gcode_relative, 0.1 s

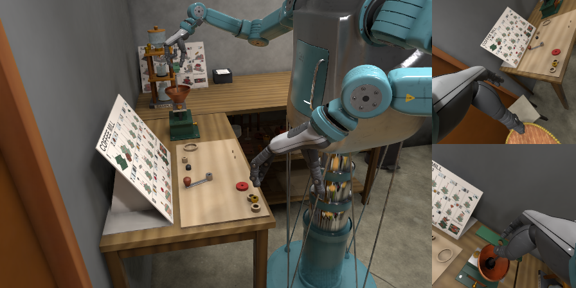R 480 -449 312, 1 24 -97, 100 -1 1, 10, tips 15 29 124, 15 64 125, 6 44 63. L 309 350 241, 0 0 -100, -86 50 0, 96, tips 15 12 123, 21 -106 124, 4 -106 125. Base. Camera 509 822 588, -12 -88 -46, -99 16 -5

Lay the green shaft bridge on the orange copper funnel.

T1 G91 G1 X1.4 Y-5.0 Z-10.3 A0.0 B-0.2 C-0.2 S0.0
